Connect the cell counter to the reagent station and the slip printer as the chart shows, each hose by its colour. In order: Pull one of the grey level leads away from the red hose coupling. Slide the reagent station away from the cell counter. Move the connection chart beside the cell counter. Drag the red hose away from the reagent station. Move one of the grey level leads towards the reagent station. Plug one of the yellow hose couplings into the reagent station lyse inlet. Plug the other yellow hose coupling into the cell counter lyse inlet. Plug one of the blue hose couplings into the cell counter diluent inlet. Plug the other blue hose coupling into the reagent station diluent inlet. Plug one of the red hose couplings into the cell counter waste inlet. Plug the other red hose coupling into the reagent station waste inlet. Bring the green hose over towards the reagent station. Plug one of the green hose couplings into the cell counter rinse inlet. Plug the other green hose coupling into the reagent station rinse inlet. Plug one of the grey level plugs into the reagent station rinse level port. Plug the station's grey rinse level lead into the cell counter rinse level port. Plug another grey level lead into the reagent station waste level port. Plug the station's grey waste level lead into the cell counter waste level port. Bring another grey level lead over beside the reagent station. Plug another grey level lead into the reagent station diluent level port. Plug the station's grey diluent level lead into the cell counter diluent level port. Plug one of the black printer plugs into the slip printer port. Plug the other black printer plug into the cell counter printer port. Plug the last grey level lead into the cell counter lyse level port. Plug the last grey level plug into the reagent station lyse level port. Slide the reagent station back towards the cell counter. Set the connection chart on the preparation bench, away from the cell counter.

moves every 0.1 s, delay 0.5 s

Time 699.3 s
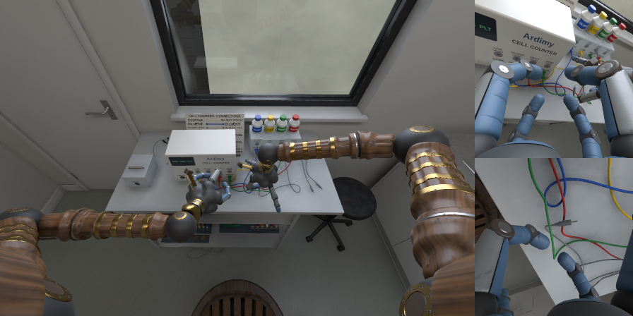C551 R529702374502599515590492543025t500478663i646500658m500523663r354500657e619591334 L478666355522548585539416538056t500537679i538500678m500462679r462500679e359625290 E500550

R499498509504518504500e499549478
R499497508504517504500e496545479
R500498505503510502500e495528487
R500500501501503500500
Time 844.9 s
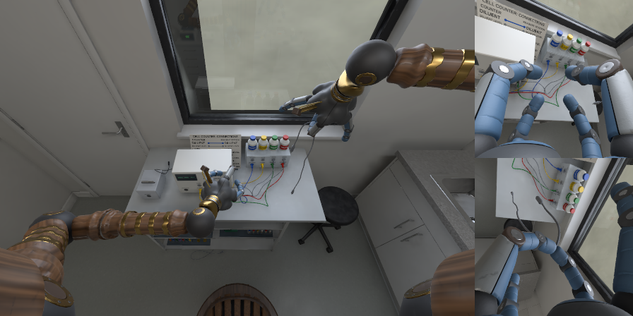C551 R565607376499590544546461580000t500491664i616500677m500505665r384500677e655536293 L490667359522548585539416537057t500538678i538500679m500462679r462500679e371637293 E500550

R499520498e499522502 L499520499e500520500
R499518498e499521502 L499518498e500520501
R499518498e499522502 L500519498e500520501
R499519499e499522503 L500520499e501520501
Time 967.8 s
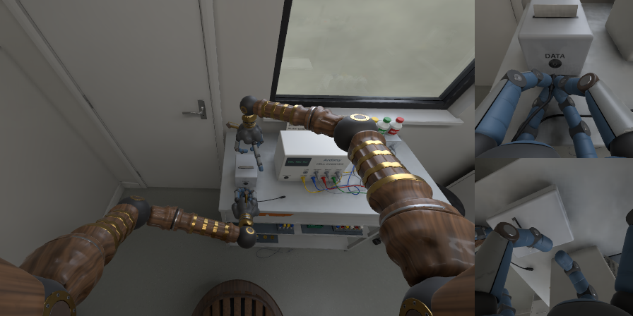C551 R514695417504600498593497537013t500484663i644500659m500516663r354500658e581597346 L510720371502542591571435528006t500513678i519500678m500488679r491500678e415649311 E500550

hold
hold
R501499499 L501499499
R502498499 L502500499
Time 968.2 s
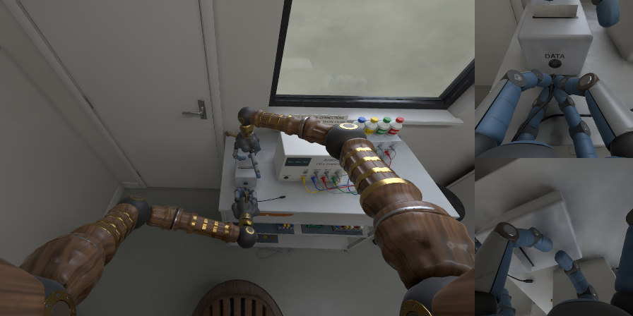C551 R513703416504600498593497537013t500484663i644500659m500516663r354500658e579600346 L510720371502542591571436528006t500513678i519500678m500488679r491500678e415648311 E500550

hold
R501499499
hold
R500499498
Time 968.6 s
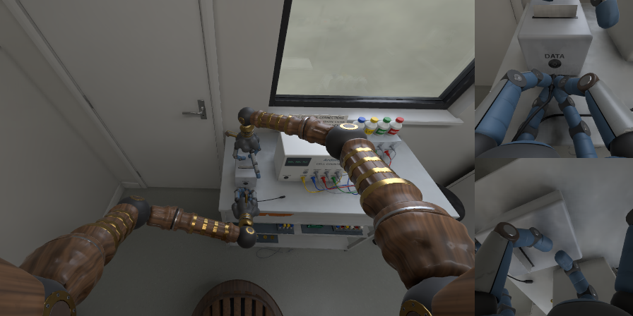C551 R513703417504600498593497537013t500484663i644500659m500516663r354500658e580600346 L511720371502542591571436528006t500513678i519500678m500488679r491500678e415649311 E500550

L500498500501499500500
L502497502503497501500
L503497503505495501500
R500499499 L503498503505494501500
L503498504505495501500
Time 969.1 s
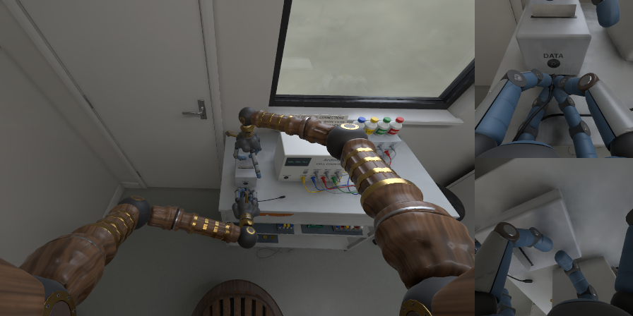C551 R513703417504600498593497537013t500484663i644500659m500516663r354500658e580600346 L511720371502542591571436528006t500513678i519500678m500488679r491500678e415649311 E500550

L501499505503497501500
L501499505501499500500
hold
L499499500
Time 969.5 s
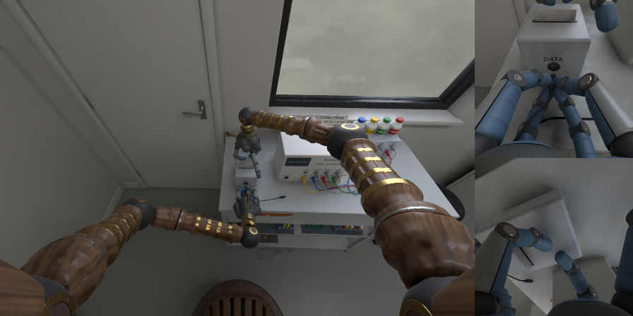C551 R514703417504600498593497537013t500484663i644500659m500516663r354500658e580600346 L512720373496537593570435529006t500513678i519500678m500488679r491500678e420651310 E500550

hold
hold
L500500501
L500500502
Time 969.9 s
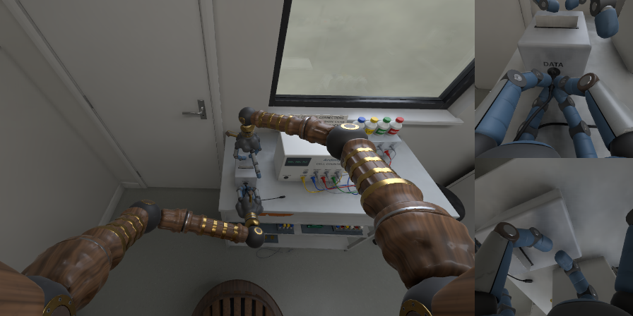C551 R513703417504600498593497537013t500484663i644500659m500516663r354500658e580600346 L512719375492534594570435529006t500513678i519500678m500488679r491500678e423652310 E500550

L499500502
L499501502
L500502502
L500503502
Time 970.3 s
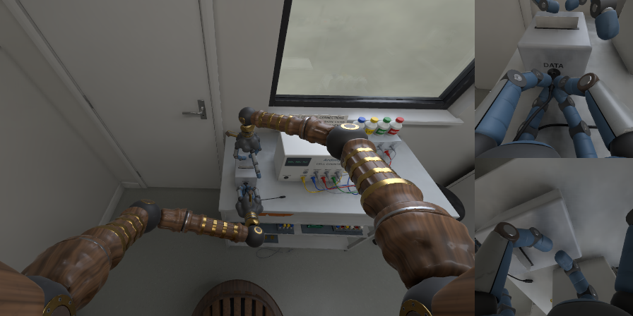C551 R513703417504600498593497537013t500484663i644500659m500516663r354500658e580600346 L512719375492534594570434529006t500513678i519500678m500488679r491500678e423652310 E500550

Lt500492496i490500495m500513493r510500494
Lt500491495i489500494m500514491r512500493
Lt500490495i488500494m500516491r513500492
hold
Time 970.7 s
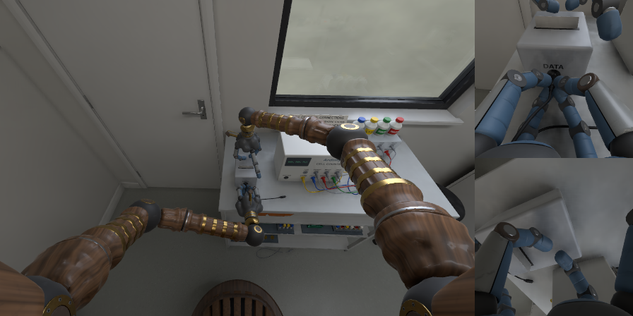C551 R513703417504600498593497537013t500484663i644500659m500516663r354500658e580600346 L512720376493534594570434529006t500513678i519500678m500488679r491500678e423652310 E500550

hold
R499502500 L499500502
R499506501 L499500504
R499507501500501500500 L499499505
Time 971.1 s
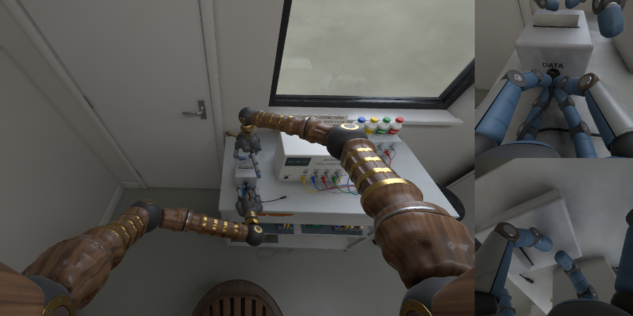C551 R513703417504600498593497537013t500484663i644500659m500516663r354500658e580600346 L512721377492534594570434529005t500513678i518500677m500488679r491500678e423652310 E500550

R499507501 L499499506
R499507501
R499507500 L499500506
R500509499m501500501
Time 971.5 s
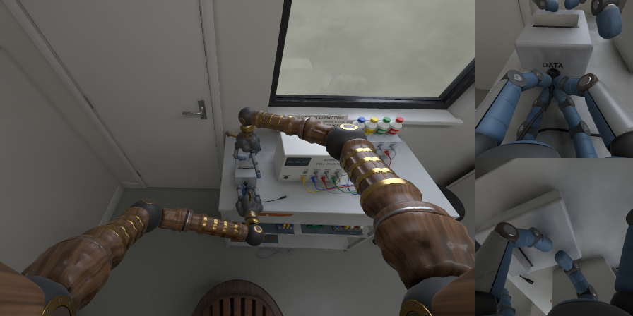C551 R513705417504600498593497537013t500484663i644500659m500516663r354500658e579601346 L512721377493534594570434529005t500512678i518500677m500488679r491500678e423652310 E500550

R500511499t500498503
R500514499t500500501i501500499m501498499
R500516499t500504499i498500502m501492496r504500503
Rt500507497i494500505m501487492r508500506
